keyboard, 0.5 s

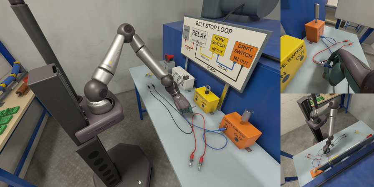R 236 611 552, 41 91 10, 23 0 -97, 2, tips 18 34 106, 18 57 108, 6 45 62, -10 44 55, -22 42 50. Base. Camera 652, -7 62 78, 99 11 0

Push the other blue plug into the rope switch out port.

> d39 f9 w10 k1 e1 j3 x2
